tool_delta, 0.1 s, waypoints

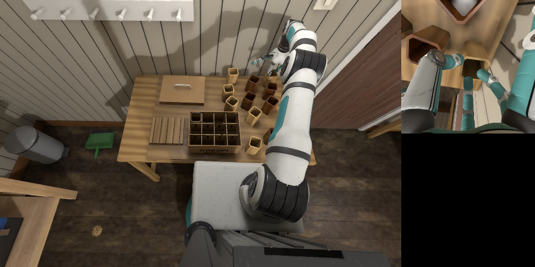R 411 762 749, -1 100 0, 67 0 74, 32, tips 0 -24 147, 113 -36 129, 14 19 146, -14 20 147, -113 -37 129. Base. Camera 903, 0 91 42, 100 0 0

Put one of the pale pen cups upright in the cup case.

R500499518500500500501i500500501m500501499r500501499l500500500 B500500500
